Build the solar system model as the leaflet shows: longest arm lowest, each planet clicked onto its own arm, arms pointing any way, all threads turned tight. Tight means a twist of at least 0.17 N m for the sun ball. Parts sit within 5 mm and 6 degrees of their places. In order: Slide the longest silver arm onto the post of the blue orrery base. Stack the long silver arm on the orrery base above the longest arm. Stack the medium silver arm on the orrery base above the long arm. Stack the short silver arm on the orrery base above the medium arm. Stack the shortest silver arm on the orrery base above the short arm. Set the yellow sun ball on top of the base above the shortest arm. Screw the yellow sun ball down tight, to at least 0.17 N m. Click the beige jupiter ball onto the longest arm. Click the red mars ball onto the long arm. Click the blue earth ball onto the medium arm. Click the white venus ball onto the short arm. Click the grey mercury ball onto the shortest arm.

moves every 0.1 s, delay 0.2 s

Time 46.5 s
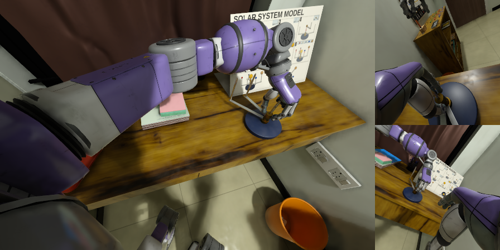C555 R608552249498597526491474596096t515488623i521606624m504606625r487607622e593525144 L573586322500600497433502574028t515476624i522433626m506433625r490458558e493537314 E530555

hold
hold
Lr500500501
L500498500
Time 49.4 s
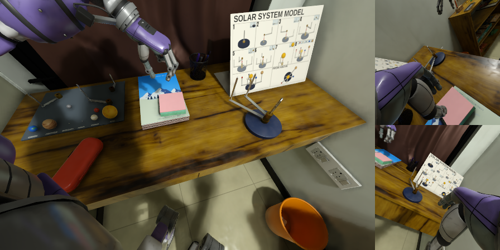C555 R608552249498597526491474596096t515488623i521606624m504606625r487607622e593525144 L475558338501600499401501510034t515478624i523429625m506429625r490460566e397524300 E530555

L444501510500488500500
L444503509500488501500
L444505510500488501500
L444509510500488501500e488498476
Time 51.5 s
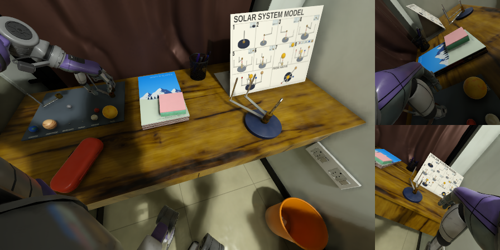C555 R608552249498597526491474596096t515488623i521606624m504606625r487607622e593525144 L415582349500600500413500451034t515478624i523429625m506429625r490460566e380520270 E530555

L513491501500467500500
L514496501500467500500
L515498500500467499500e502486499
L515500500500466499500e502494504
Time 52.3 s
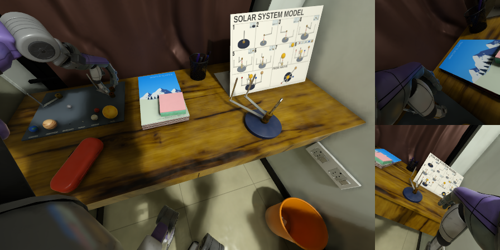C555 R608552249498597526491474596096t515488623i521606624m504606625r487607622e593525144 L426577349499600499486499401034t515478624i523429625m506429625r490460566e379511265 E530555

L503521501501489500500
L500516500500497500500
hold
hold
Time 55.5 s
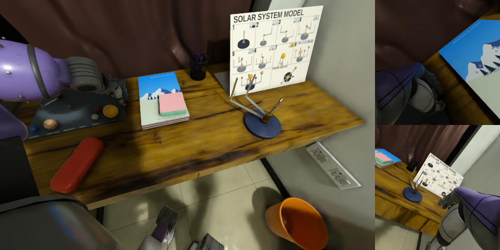C555 R608552249498597526491474596096t515488623i521606624m504606625r487607622e593525144 L431597349500600500518500402010t515467624i523440625m506443625r490460566e383518279 E530555

Lt500496500i500505500
Lt500495500i500505500
Lt500495500i500505500
Lt501489496i499505498m499505498r500500499
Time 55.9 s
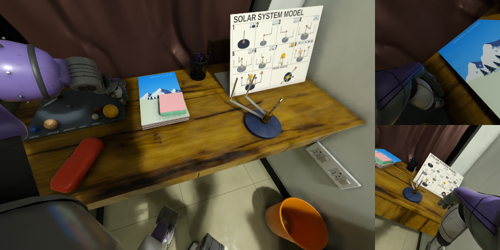C555 R608552249498597526491474596096t515488623i521606624m504606625r487607622e593525144 L431597349500600500518500402000t515461625i524445625m506449625r490460566e383518279 E530555

Lt502479491i498509496m499510495r500500497
Lt504472486i497512494m499514492
Lt503474487r500500497
Lm499512493r500500497
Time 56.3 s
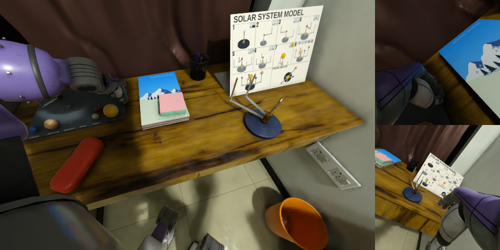C555 R608552249498597526491474596096t515488623i521606624m504606625r487607622e593525144 L431598349500600500518500402000t515456624i524449625m506451625r490460564e383518279 E530555

Lm500509495r500500497
Lm500508495r500500497
Lr500499497
L500499500r500499497
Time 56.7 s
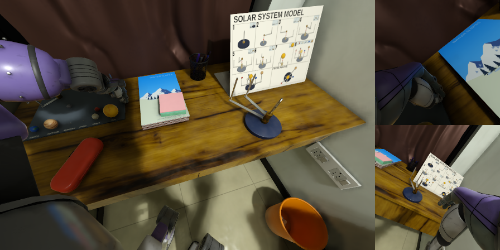C555 R608552249498597526491474596096t515488623i521606624m504606625r487607622e593525144 L431598349500600500518500402000t517452622i525448625m506454623r490460560e383518279 E530555

L500494500t500485493i496509496m499505497r500499497
L500488500t499491495i498506497m499502498
L500483500500501500500t498499497i499500499m499496500r500500501
L500481500500503500500t498514501i501490501m499483503r500501505
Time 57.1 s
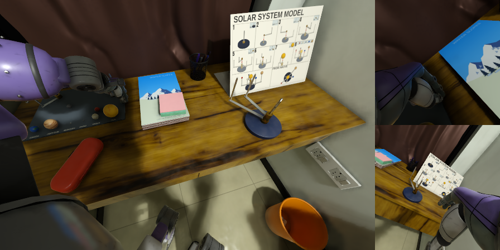C555 R608552249498597526491474596096t515488623i521606624m504606625r487607622e593525144 L431596349500600500518500402000t517453623i524447625m507454623r490458557e383518278 E530555

L498478501500512500500t498525502i502482501m500478503r500503507
L496474503500522500500t498525503i500483501m500478503r500502507e494490480
L493474505500528500500t499514501i499490500r500500505e495488480
L491479507500530500500e497489485
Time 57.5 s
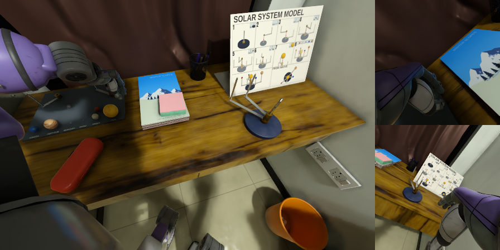C555 R608552249498597526491474596096t515488623i521606624m504606625r487607622e593525144 L430588349500600500507500400020t515470624i526434626m506436626r490461562e382515275 E530555

L489484509500532500500t500501500m500499500e499492492
L488488510500532500500e499499497
L487492511500532500500i500501500e500507504
L488495510500532500500t501499500i499501499m501501499e501514510
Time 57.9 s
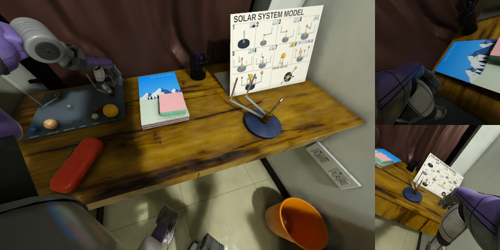C555 R608552249498597526491474596096t515488623i521606624m504606625r487607622e593525144 L426579352500600500464500407035t514478624i524428626m506428626r490460566e380511268 E530555

L488498510500533500500
L489498510500533500500
L489500510500533500500
L489502510500532500500
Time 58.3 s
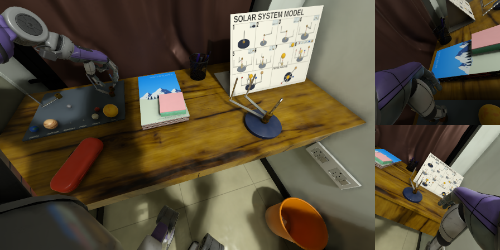C555 R608552249498597526491474596096t515488623i521606624m504606625r487607622e593525144 L421577356500600500427500432033t515478624i523429625m507429625r490460566e380516271 E530555

L488506509500532500500
L489509508500530500500
L493517506500519500500
L497522502500508501500
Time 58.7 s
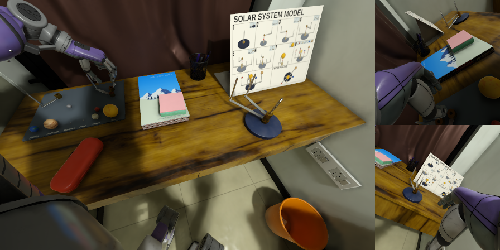C555 R608552249498597526491474596096t515488623i521606624m504606625r487607622e593525144 L416579360500600500404500472033t515478624i523429625m507429625r490460566e385522283 E530555

L499516500500502501500
hold
hold
hold
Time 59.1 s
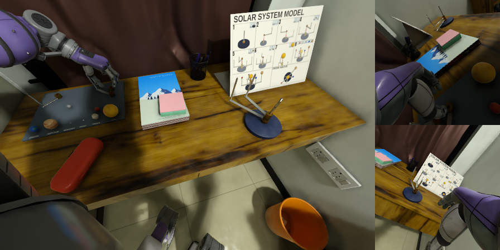C555 R608552249498597526491474596096t515488623i521606624m504606625r487607622e593525144 L415585361500600500401500484033t515478624i523429625m507429625r490460566e389525289 E530555

L496504499501502500500
L494511499501504500500
L495520499500504500500
L499525500499503500500
L499522500
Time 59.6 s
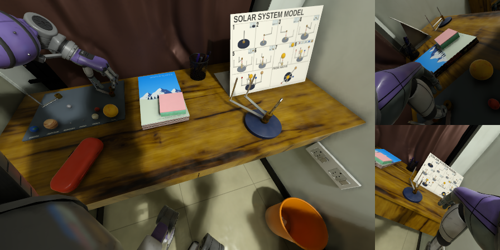C555 R608552249498597526491474596096t515488623i521606624m504606625r487607622e593525144 L414587361500600501401500487033t515478624i523429625m507429625r490460566e389525290 E530555

L500516500
hold
L500502500
hold
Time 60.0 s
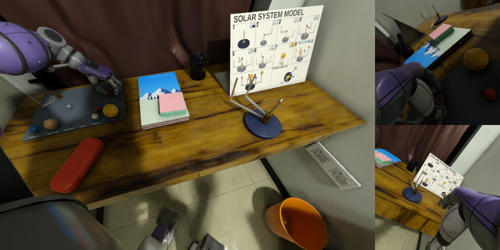C555 R608552249498597526491474596096t515488623i521606624m504606625r487607622e593525144 L413596361500600500401500489033t515478624i523429625m507429625r490460566e391527293 E530555

Lt500496500i500504500m500504500
hold
Lm500504500
Lt500497500i500504500m500504500
Lt500497500m500504500
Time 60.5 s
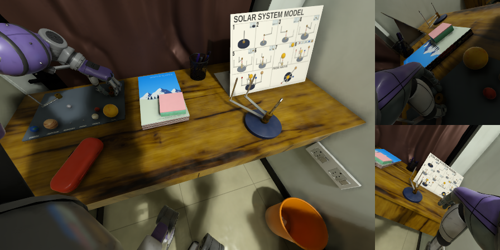C555 R608552249498597526491474596096t515488623i521606624m504606625r487607622e593525144 L413596361500600500401500489028t515475624i523432625m507432625r490460566e391527293 E530555

Lt500497500i500504500m500504500
Lt500497500i500504500m500505500
Lt499497500i500504500m500505500
Lt499501500i500504500m499500500
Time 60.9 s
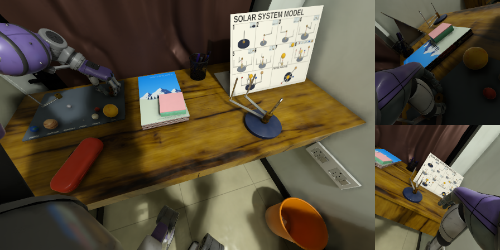C555 R608552249498597526491474596096t515488623i521606624m504606625r487607622e593525144 L413596361500600500401500489020t516472624i523436625m507437625r490460566e391527293 E530555

Li500504500m500499500
Lt501489497i500503499m500505498r500500499
Lt502480494i499506497m500510496r500500497
Lt502486496i499503498m499507497
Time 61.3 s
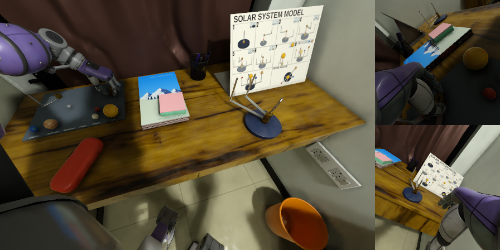C555 R608552249498597526491474596096t515488623i521606624m504606625r487607622e593525144 L413596361500600500401500489018t515473624i524440625m506438625r490460566e391527293 E530555

Lt501485496i499505498m499508497r500500497
Lt501483495i499507498m499510496r500500497
Lt501482494i499508497
Li498509497m500511495r500500497
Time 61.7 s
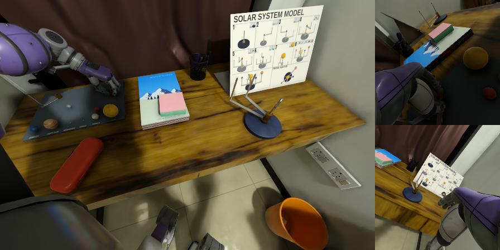C555 R608552249498597526491474596096t515488623i521606624m504606625r487607622e593525144 L413596361500600500401500489014t516469624i524440625m506439625r490460563e391527293 E530555

L501494500
L501484500r500499497
L503470500
L507457498
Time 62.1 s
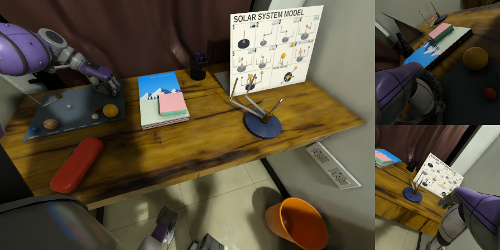C555 R608552249498597526491474596096t515488623i521606624m504606625r487607622e593525144 L413596361500600500401500489014t516469624i524440625m506440625r490460559e391527292 E530555

L516450496500499500500t501480493r500499499
L525452494500498500500t502478492i499509497m499512495r500499499
L534459492t502475491i498511497m499514494r500499499
L542465489500499500500t502474490i498512496m499514493r500499499
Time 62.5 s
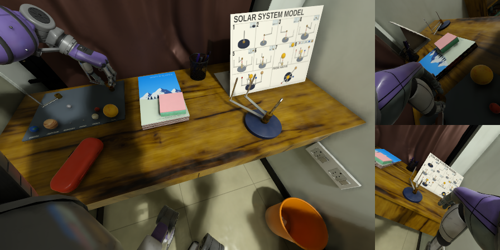C555 R608552249498597526491474596096t515488623i521606624m504606625r487607622e593525144 L417580360500600500401500489014t516469624i523440625m506440625r490459557e388524289 E530555

L547472488500499500500
L549478488500498500500
L551482488500498499500
L553486487500498499500
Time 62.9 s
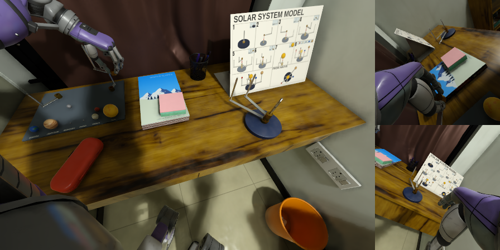C555 R608552249498597526491474596096t515488623i521606624m504606625r487607622e593525144 L433564356499600500401500487013t516468624i524441625m506440625r490457556e387522287 E530555

L554489486
L555491486500498500500
L555493486500498500500
L554495487500498499500e517503522
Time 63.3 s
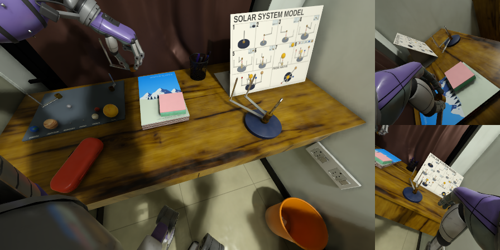C555 R608552249498597526491474596096t515488623i521606624m504606625r487607622e593525144 L455558351500600500401500484013t516468624i524441625m505440625r490457556e390523291 E530555

L555496486499498499500e520501524
L555497487500498499500
L554499486500498500500
L555500486500498500500t501478492i498510496m500513494
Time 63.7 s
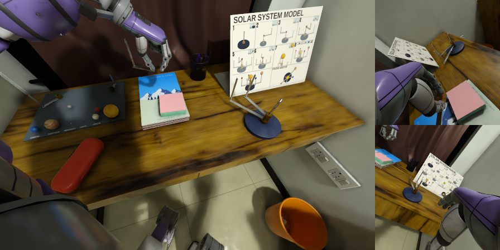C555 R608553249498597526491474596096t515488623i521606624m504606625r487607622e593525144 L478556345500600500402500481013t516468624i524441625m505440625r490457556e397525300 E530555

L554500487500498500500t500483494i498507497m500510495
L556500486500498499500t501480493i498509497m500511495e538500525
L555499486t502477491i498510496m500513494
L555499486500498499500t502474490i498511496m500514494
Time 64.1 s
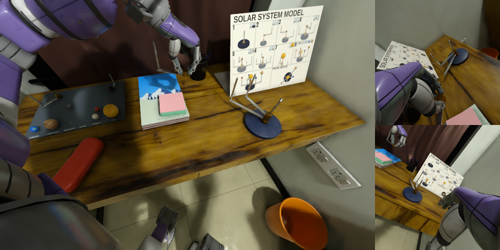C555 R608552249498597526491474596096t515488623i521606624m504606625r487607622e593525144 L501556340499600500402499479013t515469624i524441625m506440625r490457556e410526311 E530555

L554500487500498500500
L554500487501498500500m499514493
L554500486501498500500m499515493e550496513
L554500486e550494509
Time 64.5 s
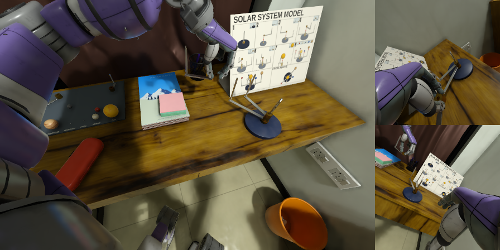C555 R608553249498597526491474596096t515488623i521606624m504606625r487607622e593525144 L524556334500600499403500476013t515468624i524441625m507439626r490457556e429526321 E530555

L555500486500498499500e552495505
L553499487500498499500e552496501
L553501486500498500500e553497498
L555501486500498500500e555497494
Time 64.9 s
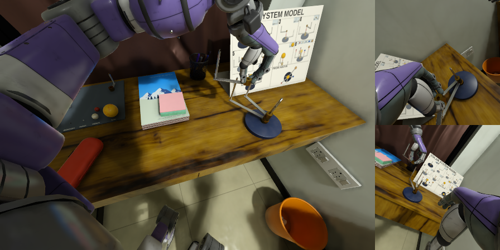C555 R608552249498597526491474596096t515488623i521606624m504606625r487607622e593525144 L547556329500600500404500474013t515468624i524441625m507440625r490457556e450524325 E530555

L546504489e545499492
L533510492501499499500e531502493
L518512496
L507507499
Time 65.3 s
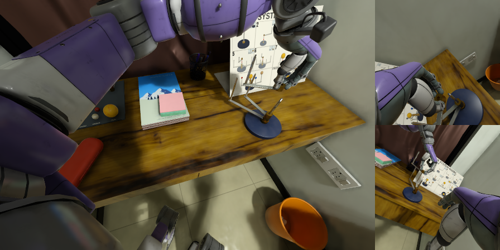C555 R608553249498597526491474596096t515488623i521606624m504606625r487607622e593525144 L568556323499600499404499471013t515468624i524441625m507440625r490457556e472523323 E530555

Lt502477492i498509497m499514494
Lt502482494i498507498m499511495
hold
L499503499502500500500
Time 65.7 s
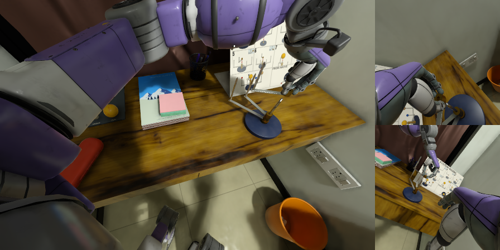C555 R608553249498597526491474596096t515488623i521606624m504606625r487607622e593525144 L573560322500600500404500471013t515469624i524441625m507440626r490457556e476524322 E530555

L498508498506500502500t501482494
L497512498507500502500
L499512499505500501500
L500514499
